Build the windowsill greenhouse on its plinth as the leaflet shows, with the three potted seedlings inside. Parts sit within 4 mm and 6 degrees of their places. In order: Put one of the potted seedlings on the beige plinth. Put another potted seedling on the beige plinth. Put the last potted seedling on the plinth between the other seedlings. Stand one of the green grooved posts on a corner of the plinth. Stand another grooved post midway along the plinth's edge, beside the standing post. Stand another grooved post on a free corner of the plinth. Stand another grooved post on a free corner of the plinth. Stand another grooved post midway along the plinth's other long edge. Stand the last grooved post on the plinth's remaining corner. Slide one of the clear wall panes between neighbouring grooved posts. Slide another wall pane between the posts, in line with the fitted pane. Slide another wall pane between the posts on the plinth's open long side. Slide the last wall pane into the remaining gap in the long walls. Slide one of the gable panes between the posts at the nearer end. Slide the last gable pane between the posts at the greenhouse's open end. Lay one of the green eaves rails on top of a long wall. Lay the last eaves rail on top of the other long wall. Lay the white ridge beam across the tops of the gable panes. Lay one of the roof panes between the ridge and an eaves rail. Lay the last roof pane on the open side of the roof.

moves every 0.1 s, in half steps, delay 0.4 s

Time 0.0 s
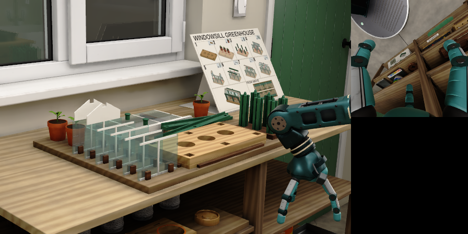C515 R585647582500600500407500536148t500416653i573542653m427542653e623562562

hold
R499500498501508502500t500506500i495497500m505497500
R496500495502522506500t500512500i490494500m510494500
R494498492503538510500t500511500i490494500m510494500
R493492488506552513500t500509500i491495500m509495500
R490482485506560513500t500506500i491495500m509495500
R487470482503564510500t500505500i491495500m509495500
R485456479501564510500t500505500i491495500m509495500
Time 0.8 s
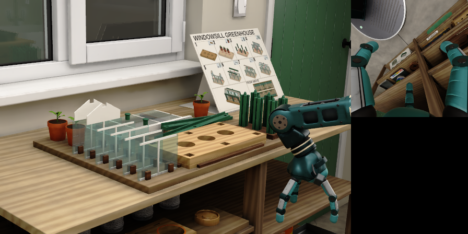C515 R584647581497600501411497546134t500425653i565538653m435538653e624562561

R481444477499564511500t500507500i491495500m509495500
R476430481498564510500t500508500i491495500m509495500
R472416485495562507500t500508500i491495500m509495500
R462406492495560507500t500508500i496498500m504498500
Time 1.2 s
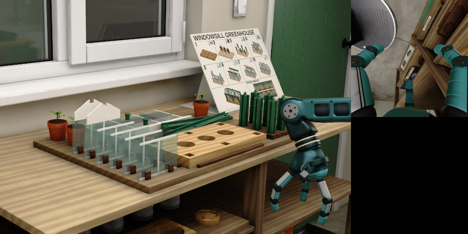C515 R582641578491599508442488580113t500433653i555532653m445532653e631563558

R457404502495556507500t500508500i496498500m504498500
R450408515495554507500t500508500
R444414526495552507500t500500499i494497499m506497499
R439422536496550508500t500510498i483490496m517490496
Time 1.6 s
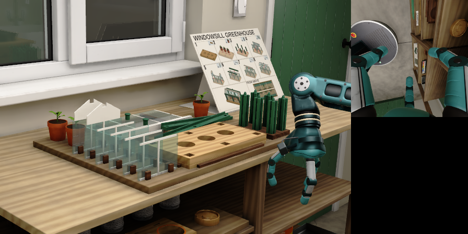C515 R575622574489599511491488599089t500443653i544525653m456525653e638564554

R434428542496548508500t500502500i498499500m502499500
R429434549495546507500i504502501m496502501
R426442552494544505500t500498501
R423448554495544507500
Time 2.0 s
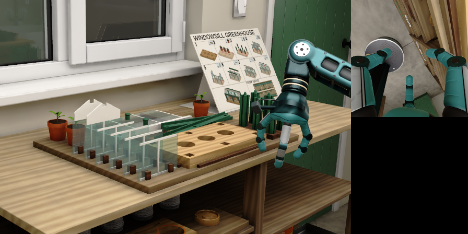C515 R565605578488599512526491596080t500449652i540523652m460523652e633564557

R421452555495542507500i502501500
R421454555495540507500
R420454554498538507500
R420456554499536508500
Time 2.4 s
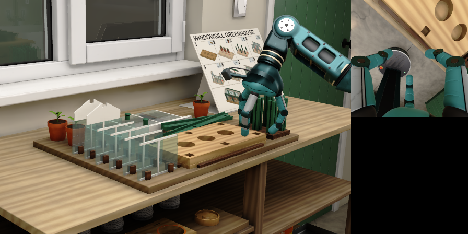C515 R547590590488598513561497579078t500452653i541523653m459523653e616560566

R420456554498536510500
R423456554498536510500
R424454553498536510500
R439460546498532507500
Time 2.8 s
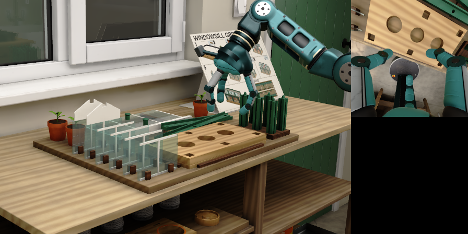C515 R529580602487598513581503558079t500452653i541524653m459524653e602552575

R457470536497526505500
R475482523498516504500
hold
hold
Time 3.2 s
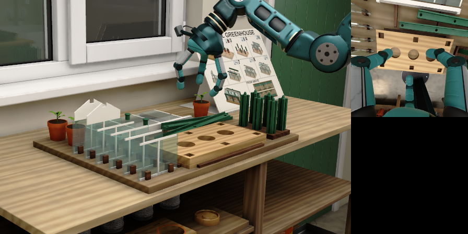C515 R513571613486598514593509535079t500452653i541524653m459524653e591542581

R502500499
hold
R494490505500504500500
R486472514498510501500
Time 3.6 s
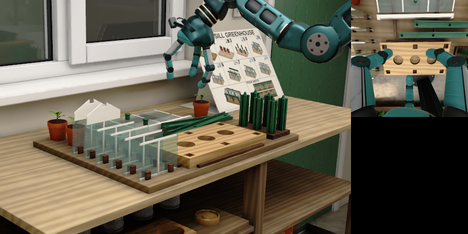C515 R510568616485598514595511528079t500452653i541524653m459524653e588540583

R478454524498518504500
R473444533497528505500
R471440534495532507500
R471438534498532507500
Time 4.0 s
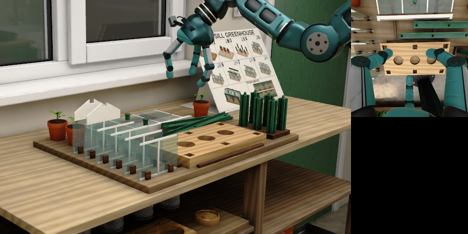C515 R509567617485598515596511526079t500452653i541524653m459524653e588539583

R473444530499526506500
R477456522498518504500
R486472514500510503500
hold
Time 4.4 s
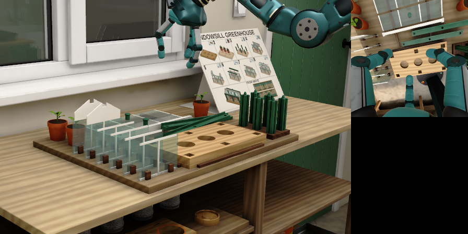C515 R503555624484598515599515505079t500452653i541524653m459524653e582531586

R500498500500502500500
hold
hold
B500500504
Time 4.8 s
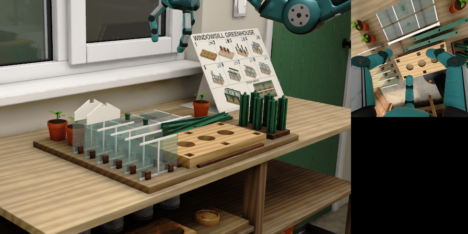C515 R499546628483597516598518493079t500452653i541524653m459524653e577524589

B501500514
B502500529
B503500544
R496502495 B504500555
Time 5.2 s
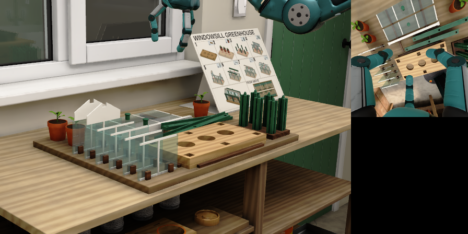C515 R499546628484597516598518493079t500452653i541524653m459524653e577524589

R498500494500498500500 B505500564
R499500496 B505500570
B505500573
B506500573
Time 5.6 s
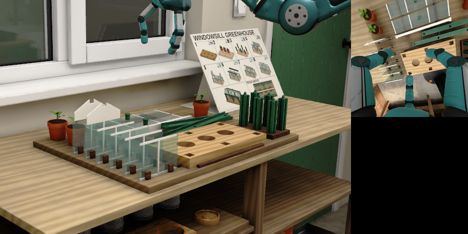C515 R489546609482597514598518505079t500452653i541524653m459524653e571524579

B506500571
B505500566
B504500557
B503500546
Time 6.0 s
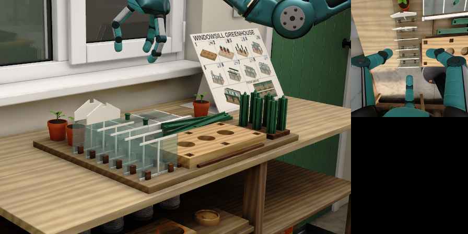C515 R478547576479597510595518524079t500452653i541524653m459524653e565524565

B502500533
R501498504 B501500519
B503500506
R499500506 B511500500
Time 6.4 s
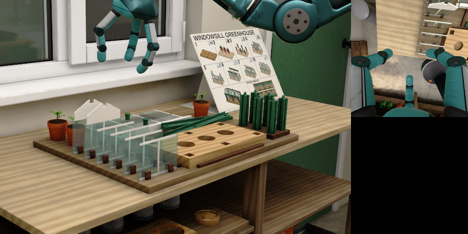C515 R474547541478597506589518542079t500452653i541524653m459524653e561524546

B524500499
B537500501
B549500502
B556500502
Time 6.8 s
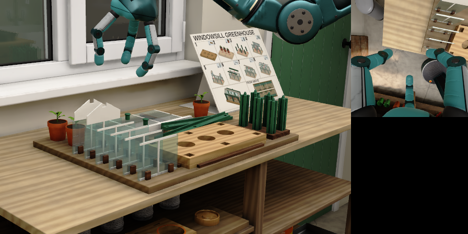C515 R474546533477597505587518546079t500452653i541524653m459524653e561524540

B561500502
B561500502
B557500502
B550500502
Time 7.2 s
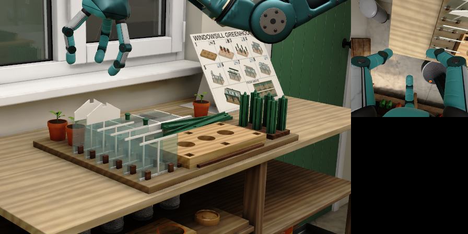C515 R457546530477597505587518546079t500452653i541524653m459524653e546524538

B541500502
B529500501
B514500500
B504500496
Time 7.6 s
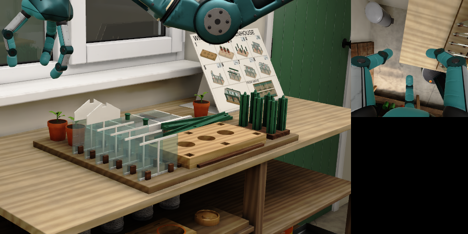C515 R430547524478597505587518546079t500452653i541524653m459524653e520524532

B500500485
B502500470
R499500506500502500500 B504500455
B505500444
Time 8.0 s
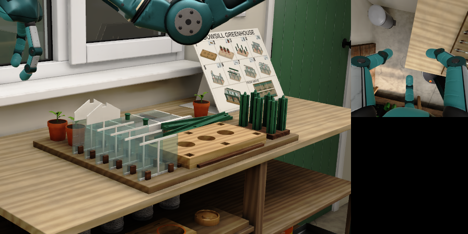C515 R419548521478597505587517547079t500452653i541524653m459524653e507524529

R491506505 B506500436
B507500430
B507500426
B506500426
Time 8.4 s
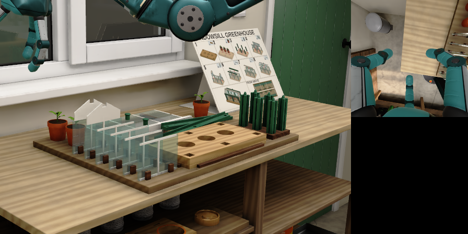C515 R419546544478597508592518535079t500452653i541524653m459524653e506524541

R503498500 B506500429
B506500435
B505500444
B504500454
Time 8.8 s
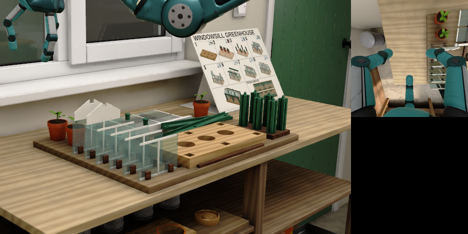C515 R422546583481597512597518514079t500452653i541524653m459524653e506524561

R500500497 B503500467
R502498496 B502500481
R501498494
R498500494
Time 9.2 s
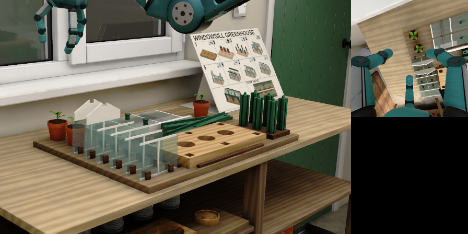C515 R430547614483597515598518497079t500452653i541524653m459524653e510524577

hold
hold
hold
hold
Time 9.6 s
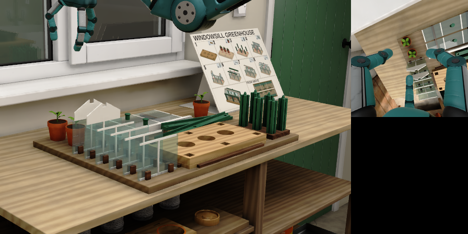C515 R433546619483597516598518493079t500452653i541524653m459524653e511524580

R500502500
R500510500e500512500
R499524498e500526500
R500538500e500538500
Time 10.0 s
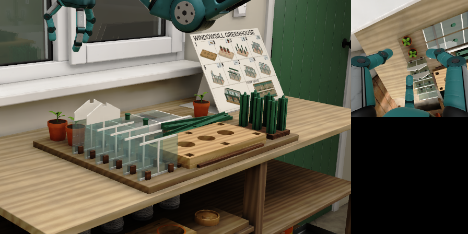C515 R433547618484597516598518494079t500452653i541524653m459524653e511524579

R500548500e502544499
R501552502e503546497
R500546500e502542499
R500540500e500540500
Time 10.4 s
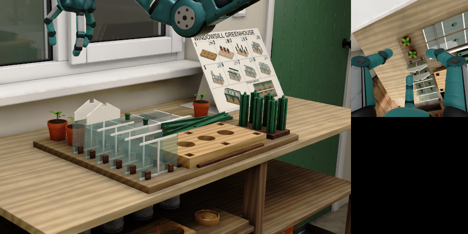C515 R433550618483597516598518494079t500452653i541524653m459524653e511526579

R500538500e500540500
R500536500e500540500
R500538500e500540500
R500540500e500540500
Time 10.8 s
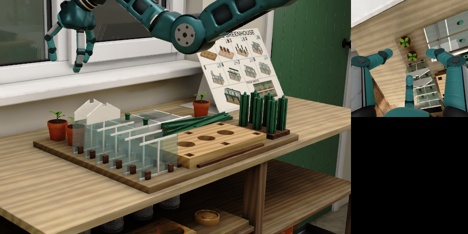C515 R433561618484597516598518494079t500452653i541524653m459524653e511536579

R500540500e500540500
R500538500e500540500
R500530500e497536503
R500516500e497522503
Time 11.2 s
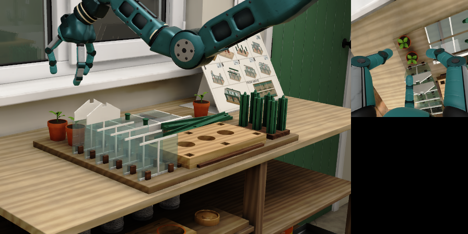C515 R433570618484597516598518494079t500452653i541524653m459524653e511545579

hold
hold
R502500499
hold
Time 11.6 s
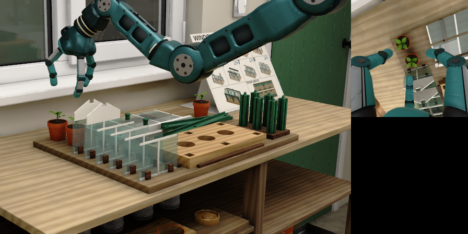C515 R433577618484597516598518494079t500452653i541524653m459524653e511554579

hold
R493510501500502500500
R481520503498506501500
R471532503498512504500
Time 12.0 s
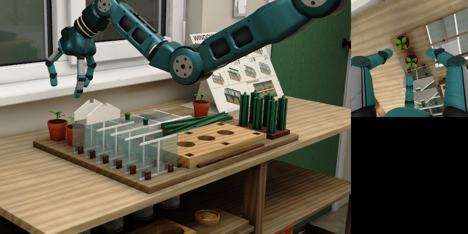C515 R433577618483597516598518494079t500452653i541524653m459524653e511554579

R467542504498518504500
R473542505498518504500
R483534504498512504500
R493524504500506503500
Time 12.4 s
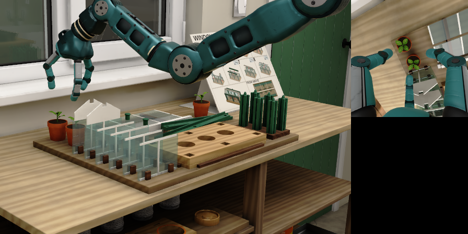C515 R430580619483597516598518490079t500452653i541524653m459524653e510554579

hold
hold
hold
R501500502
